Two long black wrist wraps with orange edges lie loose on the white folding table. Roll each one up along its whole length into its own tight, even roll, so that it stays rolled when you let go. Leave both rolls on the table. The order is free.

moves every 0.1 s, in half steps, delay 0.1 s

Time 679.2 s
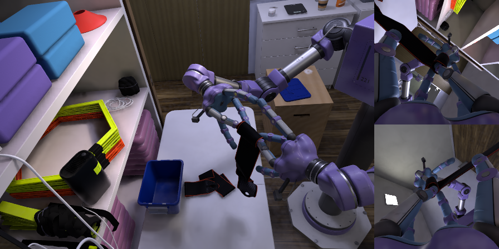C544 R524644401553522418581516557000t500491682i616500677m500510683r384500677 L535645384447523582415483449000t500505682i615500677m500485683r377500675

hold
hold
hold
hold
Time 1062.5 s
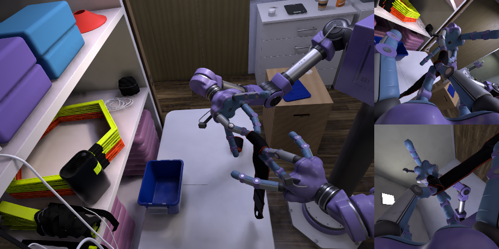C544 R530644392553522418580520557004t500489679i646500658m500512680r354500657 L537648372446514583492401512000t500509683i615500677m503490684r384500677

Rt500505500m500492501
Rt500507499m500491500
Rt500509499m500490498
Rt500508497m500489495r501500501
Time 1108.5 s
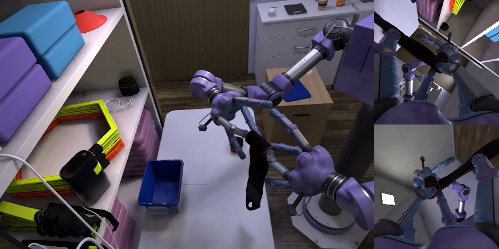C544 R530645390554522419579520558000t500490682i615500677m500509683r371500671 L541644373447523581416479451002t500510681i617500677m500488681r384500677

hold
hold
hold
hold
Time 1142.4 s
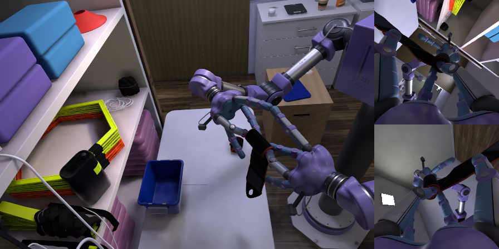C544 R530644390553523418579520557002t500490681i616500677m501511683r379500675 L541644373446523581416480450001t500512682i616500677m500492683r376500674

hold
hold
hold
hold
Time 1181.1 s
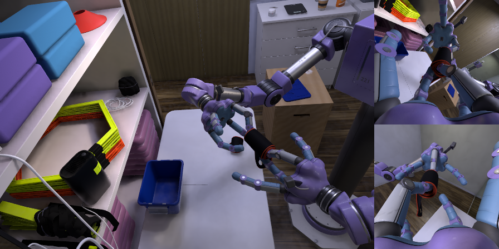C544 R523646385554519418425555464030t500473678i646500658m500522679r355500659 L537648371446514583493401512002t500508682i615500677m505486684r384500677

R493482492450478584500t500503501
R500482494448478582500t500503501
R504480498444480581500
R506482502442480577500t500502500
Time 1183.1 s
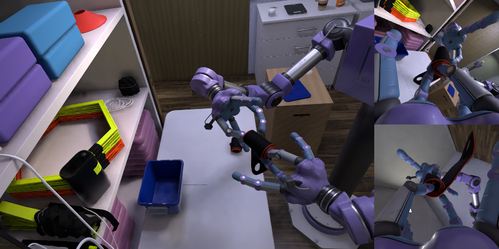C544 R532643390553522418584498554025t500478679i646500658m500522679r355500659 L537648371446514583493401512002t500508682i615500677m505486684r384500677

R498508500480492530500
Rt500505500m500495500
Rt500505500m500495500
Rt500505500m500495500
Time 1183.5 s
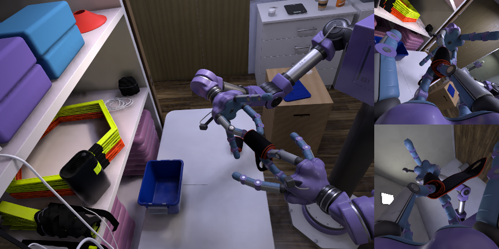C544 R531644390553522418579521557015t500483679i646500658m500518679r355500659 L537648371446514583493401512002t500508682i615500677m505486684r384500677

Rt500505500m500495500
Rt500506500m500495500
Rt500506500m500494500
Rt500506499m500494499
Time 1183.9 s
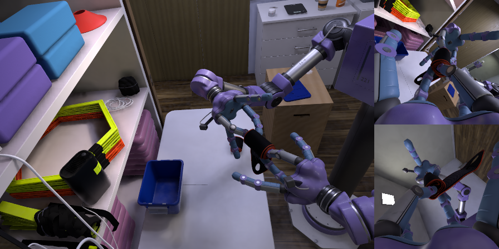C544 R531644390553522418580520557005t500489680i646500658m501514680r355500659 L537648371446514583493401512002t500508682i615500677m505486684r384500677

Rt500508500m499492499
Rt500508499m499494497
Rt500509495i497500503m499487494r501500500
Rt500513492i493500506m499480489r505500504
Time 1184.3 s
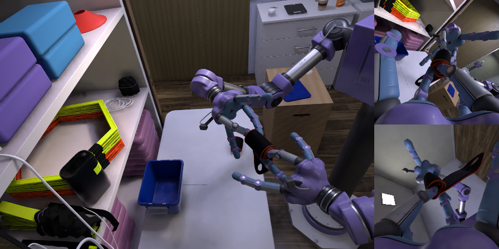C544 R531644390553522418580520557004t500492682i646500658m501515682r355500659 L537648371446514583493401512002t500508682i615500677m505486684r384500677

Ri492500506r508500507
Ri492500506m499481490r507500506
R498500500i492500506r506500504
Ri492500505r505500504
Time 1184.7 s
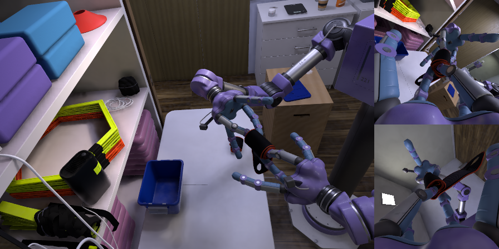C544 R531644390553522418580520557003t500491682i638500664m501514682r364500666 L537648371446514583493401512002t500508682i615500677m505486684r384500677

R496502500i492500505r503500502
Ri492500505
R496502500i492500505
R496500500i492500505r501500501
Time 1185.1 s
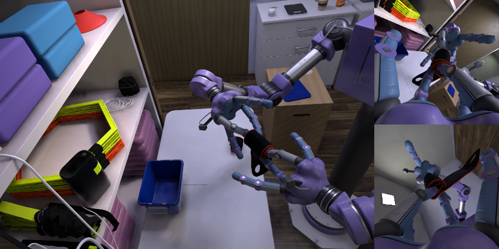C544 R531644390553522418580520557003t500491682i627500671m501513682r371500671 L537648371446514583493401512002t500508682i615500677m505486684r384500677

Ri491500504r502500501
R498498498i492500504r501500501
hold
hold
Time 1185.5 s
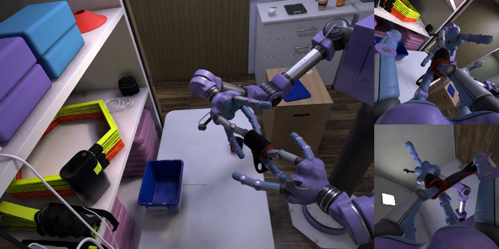C544 R530644390553522418580520557003t500491682i617500676m501513682r375500673 L537648371446514583493401512002t500508682i615500677m505486684r384500677

Rr497500498
hold
hold
hold
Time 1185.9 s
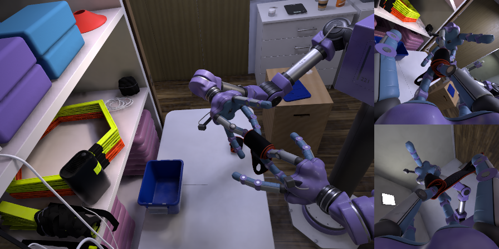C544 R530644390553522418580520557003t500491682i616500677m501513682r374500673 L537648371446514583493401512002t500508682i615500677m505486684r384500677

hold
hold
hold
hold
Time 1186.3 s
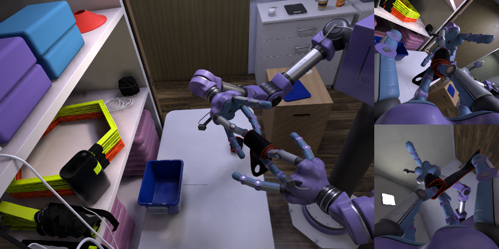C544 R530644390553522418580520557003t500491682i616500677m501513682r374500673 L537648371446514583493401512002t500508682i615500677m505486684r384500677

hold
hold
hold
hold
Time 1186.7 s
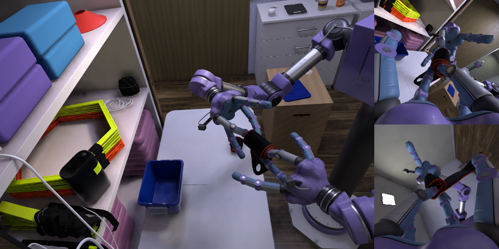C544 R530644390553522418580520557003t500491682i616500677m501513682r374500673 L537648371446514583493401512002t500508682i615500677m505486684r384500677

hold
hold
hold
hold
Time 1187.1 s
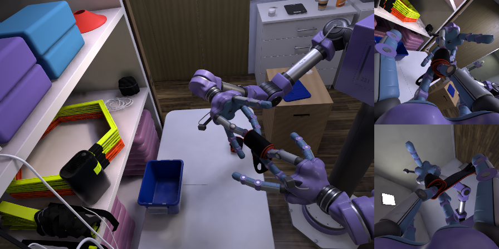C544 R530644390553522418580520557003t500491682i616500677m501513682r374500673 L537648371446514583493401512002t500508682i615500677m505486684r384500677

hold
hold
hold
hold
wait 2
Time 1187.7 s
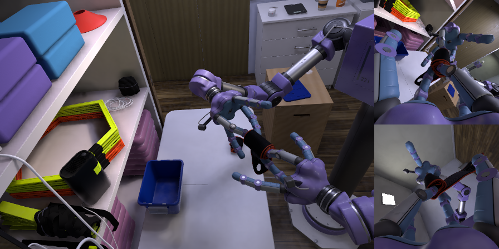C544 R530644390553522418580520557003t500491682i616500677m501513682r374500673 L537648371446514583493401512002t500508682i615500677m505486684r384500677

Lt500487493
Lt500492495i507500497m495515492r494500497
Lt500504497i517500491m495502495r483500491
Lt500512497i526500484m495492496r476500485
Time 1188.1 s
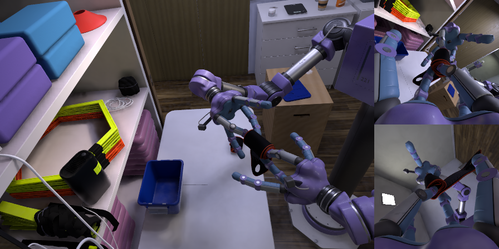C544 R530644390553522418580520557003t500491682i616500677m501513682r374500673 L537648371446514583493401512003t500508682i616500677m505486684r383500677

Lt500513499m496487499r479500486
Lt500512498i515500488m498490497r486500489
Lt500506500m500496499r492500493
Lt500501500
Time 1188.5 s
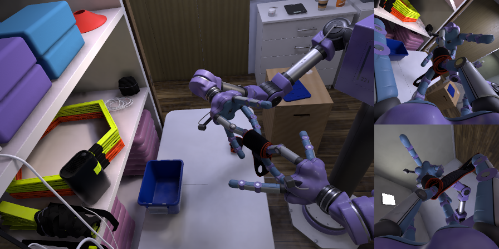C544 R530644390553522418580520557003t500491682i616500677m501513682r374500673 L537648371446514583493401512024t500521679i642500661m500477680r359500661

Lm500501500
Lt500498500m500501500
L500500500498500500500
L498500498489502515500r499500500
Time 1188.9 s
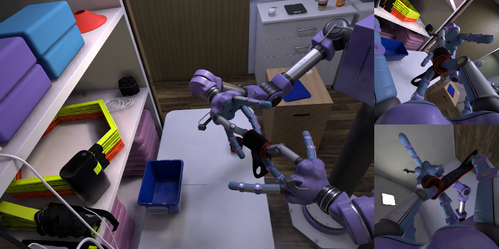C544 R530644390553522418580520557003t500491682i616500677m501513682r374500673 L537648371446514583493401512025t500522679i646500657m500478679r355500658

L494500496477506536500
L490498495464510555500
L488492495455512570500
L487488493444514577500
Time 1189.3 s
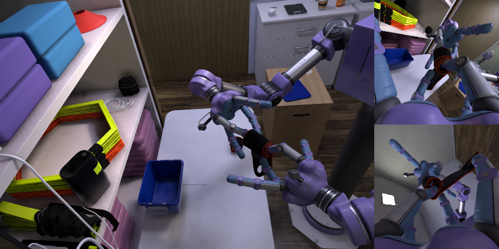C544 R530644390553522418580520557003t500491682i616500677m501513682r374500673 L536648370446514583517405527024t500521679i646500657m500478679r354500657

L485486491432518578500
L485486493430518578500
L488482497438520577500
R500500500 L490482497444520579500
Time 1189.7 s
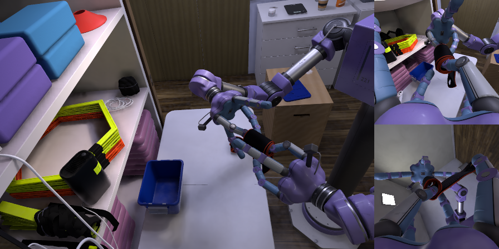C544 R530644390553522418580520557003t500491682i616500677m501513682r374500673 L533645368447521582566450556024t500521679i646500657m500478679r354500657

L494480498446522580500t500501501
L498482504446522580500
L502482506450520582500
L504484506454520582500t500500499
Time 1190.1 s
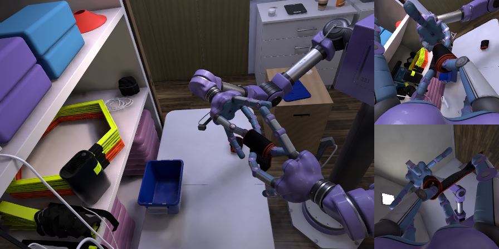C544 R530644390553522418580520557003t500491682i616500677m501513682r374500673 L532642368447522582585510552024t500522679i646500657m500478679r354500657

L508488505456518584500t500499499
L511490507457516586500
L513492509455516586500
L515492511449516586500
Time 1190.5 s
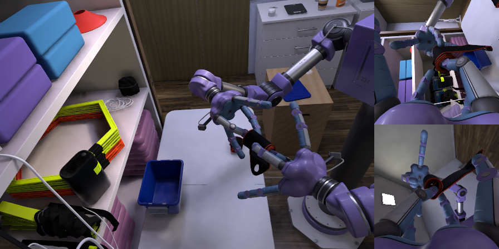C544 R530644390553522418580520557003t500491682i616500677m501513682r374500673 L533638370446516582558578523024t500522679i646500657m500478679r354500657

L517496513444516585500
L519498513444514585500
L517502511444514583500
L517508511442516583500
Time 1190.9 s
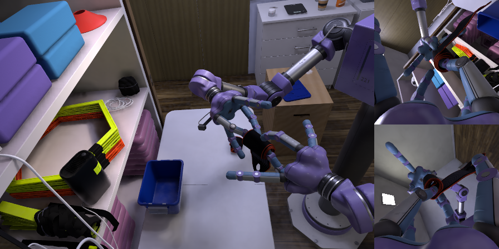C544 R530644390553522418580520557003t500491682i616500677m501513682r374500673 L537637372446514583499599483024t500522679i646500657m500478679r354500657

L515508511438516583500
L513512509434520583500
L513514507430522582500
L510516503434520579500
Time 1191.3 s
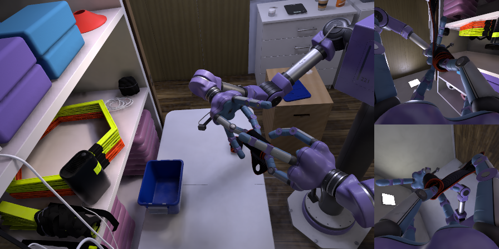C544 R530644390553522418580520557003t500491682i616500677m501513682r374500673 L540639374446517582448571452024t500522679i646500657m500478679r354500657

L506516500444520577500
L504516498453520568500
L502514498464516555500t500498500m500502500
L502510498479508534500t500496500m500505500
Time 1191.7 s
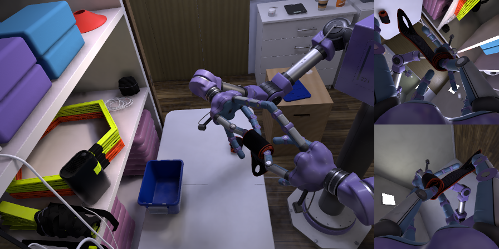C544 R530644390553522418580520557003t500491682i616500677m501513682r374500673 L542643375447523582416498446024t500522679i646500657m500478679r354500657

L500504498491504513500t500496500
Lt500495500m500505500
Lt500495500m500505500
Lt500495500m500505500
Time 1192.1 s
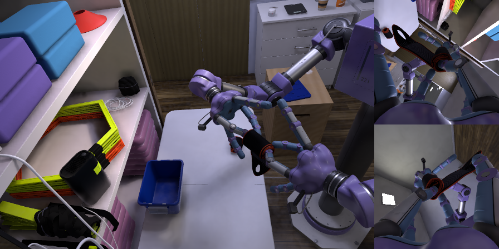C544 R530644390553522418580520557003t500491682i616500677m501513682r374500673 L542644374447523582415479451015t500517679i646500657m500483679r354500657

Lt500495500m500505500
Lt500495500m500506500
Lt500495500m500506500
Lt500494499m500508499
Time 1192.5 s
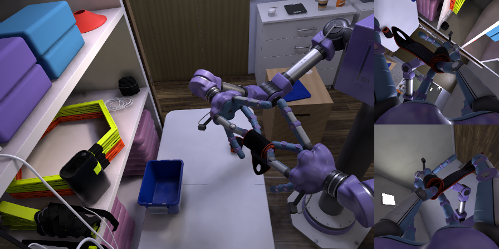C544 R530644390553522418580520557003t500491682i616500677m501513682r374500673 L542644374447523582415480451006t500512680i646500657m500486680r354500657

Lt500496498m500508499
Lt500492496i498500502m500511494r502500502
Lt500488494i495500504m500517490r506500505
Lt500487494i492500506m500517490r508500506
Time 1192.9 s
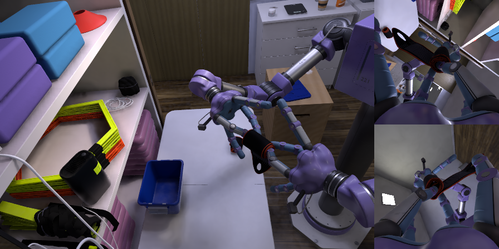C544 R530644390553522418580520557003t500491682i616500677m501513682r374500673 L542644374447523582415480451005t500512681i645500658m500488682r354500658

Lt500488494i492500506r508500506
Li492500506m500518490r508500506
L498502498i492500505r508500506
Li492500505r508500505
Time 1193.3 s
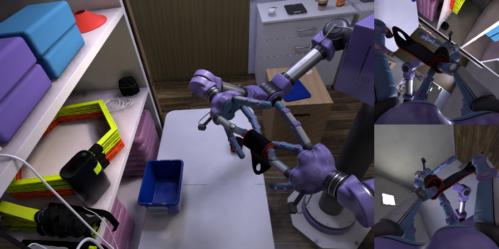C544 R530644390553522418580520557003t500491682i616500677m501513682r374500673 L542644374447523582415480451004t500511681i637500664m500487682r363500665

L500502496i492500505r508500505
L500500496i494500504r508500505
L498500496i494500504r508500505
Li494500504r509500505
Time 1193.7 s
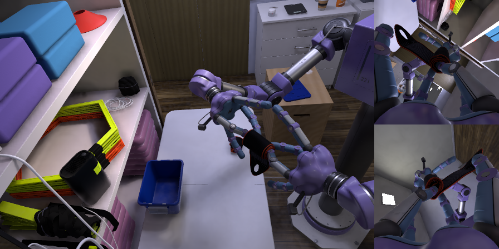C544 R530644390553522418580520557003t500491682i616500677m501513682r374500673 L542644374447523582415480451004t500511681i627500670m500487682r373500671

L498500498i494500503r506500503
Li493500504
Li494500503r503500501
Li495500503r503500501
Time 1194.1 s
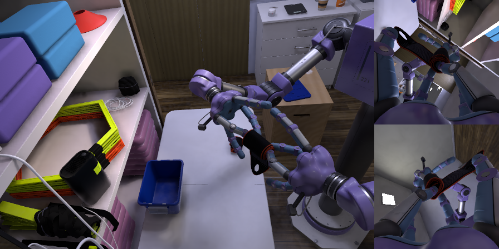C544 R530644390553522418580520557003t500491682i616500677m501513682r374500673 L541644373447523582415480451004t500511681i620500674m500487682r381500676

hold
hold
hold
hold
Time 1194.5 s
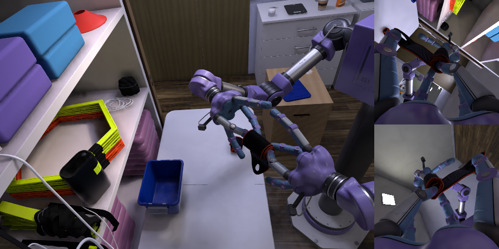C544 R530644390553522418580520557003t500491682i616500677m501513682r374500673 L541644373447523582415480451004t500511681i616500677m500487682r384500677

hold
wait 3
R500498500513504483500 L500496500513494481500
R500494500527510462500 L500492502525488462500
R500490498537516441500 L498488502538484443500
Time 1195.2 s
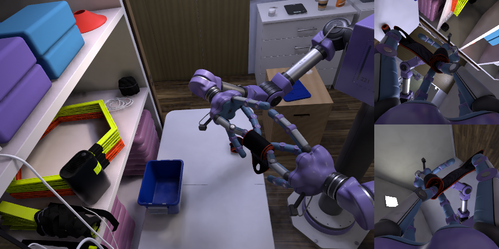C544 R530644390553522418582509556003t500491682i616500677m501513682r374500673 L541644373447523581415491447004t500511681i615500677m501487682r384500677

R498490496546520428500 L496488500547480430500
R496492496550520416500 L494488498558480421500
R496490494547520408500 L494488496568480420500
R492492495547520406500 L492490495568480420500
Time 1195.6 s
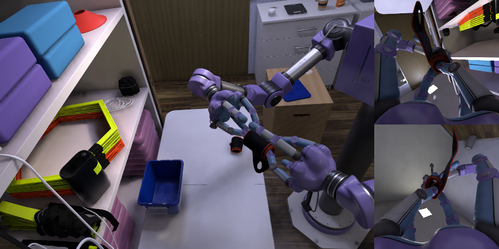C544 R529642389554520418576447537002t500491682i616500677m502513682r374500673 L540641373447520582435552445004t500511681i615500677m502487682r384500677

R489494493547516410500 L489494493564482421500
R489494493549514414500 L487492493560484419500
R489496491554514418500 L487494491556486419500
R489498493554514418500 L487498491554486418500
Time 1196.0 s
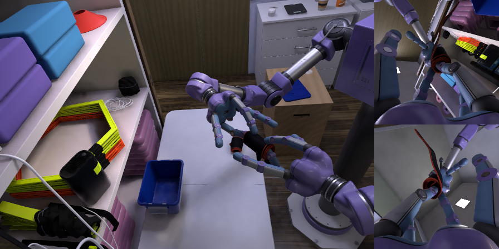C544 R527640388554513417527404502002t500491682i616500677m502513682r374500673 L538639372446514583487596475004t500510681i615500677m503487682r384500677

R487500493554514418500 L487502491554486418500
R487504493556514419500 L485504493554484418500
R489504493556514423500 L487506493550484418500
R491506493556516427500 L489506493544484420500
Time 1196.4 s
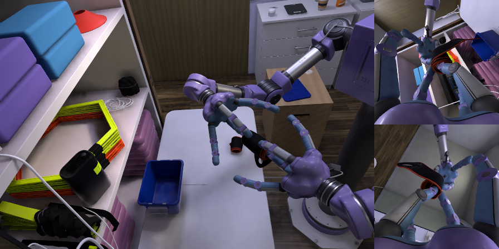C544 R525641386554514417468413464002t500491682i616500677m502513682r374500673 L535640370446515583546587515004t500510681i615500677m504487682r384500677

R494508494557516429500 L492508495542484420500
R496510494559518431500 L494510496542482420500
R496510496555518435500 L496512496538482425500
R496506498542514443500 L498510496535484439500
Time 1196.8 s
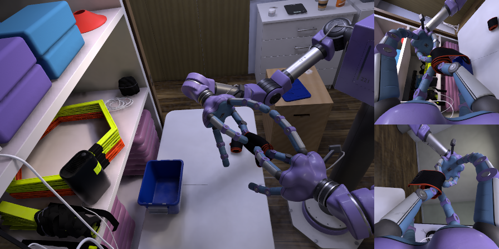C544 R523643385553521418427461443002t500491682i616500677m503513682r374500673 L533642369446521582581539543003t500510681i615500677m505487682r384500677

R498506500529510458500 L498508498527488456500
R498504500514506479500 L498506498514494479500
L500500500
L502500500500500500500
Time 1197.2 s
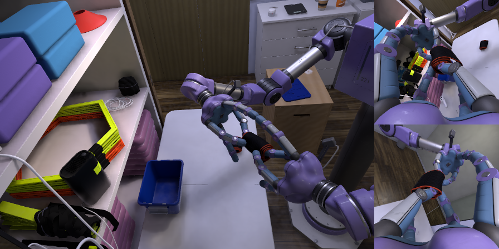C544 R523644385553522418418492444002t500491682i616500677m503513682r374500673 L533643368446522581584509553003t500510681i616500677m505487682r384500677

hold
R502500500500500500500 L500500500
hold
R500500500
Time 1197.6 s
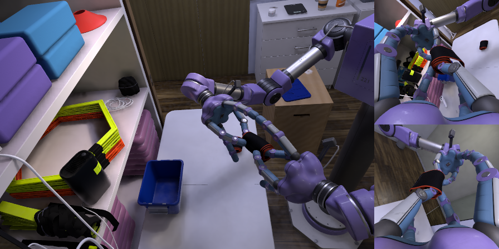C544 R523644385553522418418491444002t500491682i616500677m503513682r374500673 L533643368446523581584509553003t500510681i616500677m505487682r384500677

hold
L500500500500500498500
hold
hold
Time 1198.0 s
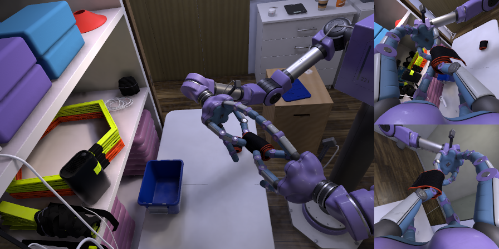C544 R523644385553522418418491444002t500491682i616500677m503513682r374500673 L533643368447523581584509553003t500510681i616500677m505487682r384500677

hold
hold
hold
hold
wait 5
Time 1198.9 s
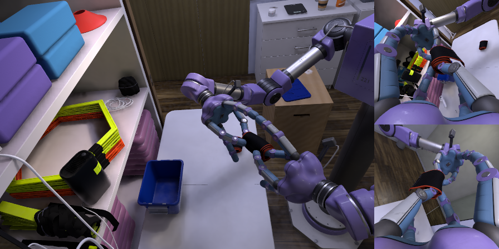C544 R523644385553522418418491444002t500491682i616500677m503513682r374500673 L533643368447523581584508553003t500510681i616500677m505487682r384500677

hold
hold
hold
hold
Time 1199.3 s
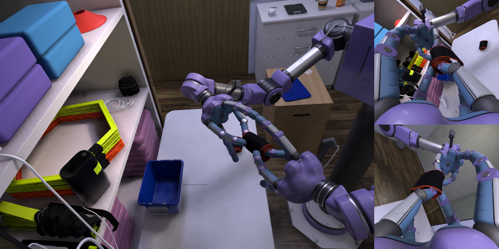C544 R523644385553522418418491444002t500491682i616500677m503513682r374500673 L533643368447523581584508553003t500510681i616500677m505487682r384500677

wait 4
Rr497500498
Rt500510494i504500498m497485491r495500496
Rt500499498i516500491m497495495r490500493
R500498498t500494496i524500485m497506497r484500488
R500496498498500502500t500487500i521500486m497509498r485500489
R500492498487494519500t500485500i514500490m498510499r491500493
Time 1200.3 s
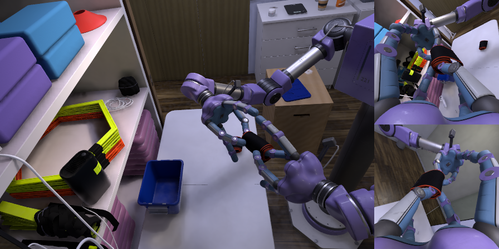C544 R523644385553522418418491444005t500489680i629500670m501513680r367500669 L533643368447523581584508553003t500510681i616500677m505487682r384500677

R502490500475490538500t500489499i508500494m500507500r495500496
R504486500460486553500t500494497i505500496m500502500r495500495
R506486500449484564500i504500497
R508486499443482571500t500499499r496500496
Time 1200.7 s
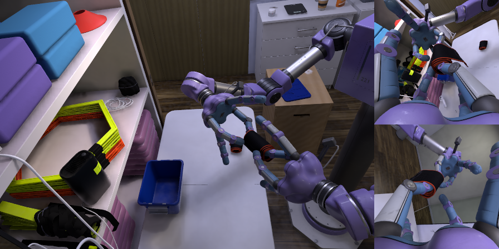C544 R523641385553521418427462443028t500475678i643500660m500522678r358500661 L533643368447523581584508553003t500510681i616500677m505487682r384500677

R510486501441484571500t500501500
R512486501442484573500t500502501
R514492505442486579500t500503501
R517494507446486580500t500503501
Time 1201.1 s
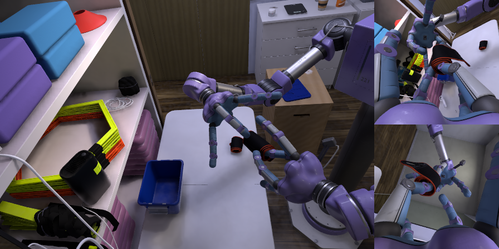C544 R525638385554514417468413464028t500475678i646500657m500522679r358500661 L533643368447523581584508553003t500510681i616500677m505487682r384500677

R515496507455488568500r495500496
R510498505466490551500t500504500m500496500r496500496
R506502504482496527500t500505500r497500497
Rt500505500m500495500
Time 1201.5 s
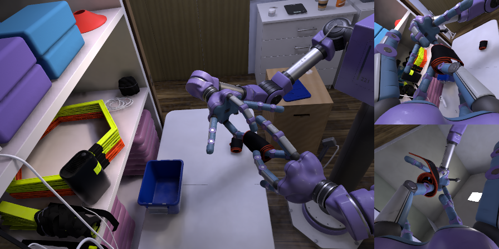C544 R528637386554514417514401493025t500477679i646500657m500522679r356500659 L533643368447523581584508553003t500510681i616500677m505487682r384500677

R500500500500500500500t500505500m500495500
R500502500t500505500m500495500
Rt500506500m500495500
Rt500506500m500495500
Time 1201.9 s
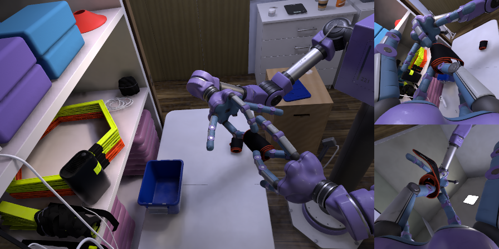C544 R528638386554514417522402498013t500483679i646500657m500516679r354500658 L533643368447523581584508553003t500510681i616500677m505487682r384500677

Rt500506499m500495500
Rt500507499m500494500
Rt500507499m500493499
Rt500503499m500491501
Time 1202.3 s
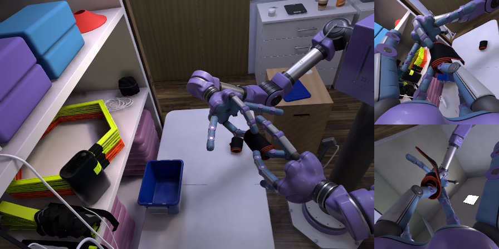C544 R528638386554514417522402498005t500488680i646500657m500512680r354500658 L533643368447523581584508553003t500510681i616500677m505487682r384500677

Rt500507496i499500501m500491495
Rt500512494i496500504m500485491r505500504
Rt500514493i493500506m500483488r508500506
Ri492500507m500482489r508500506
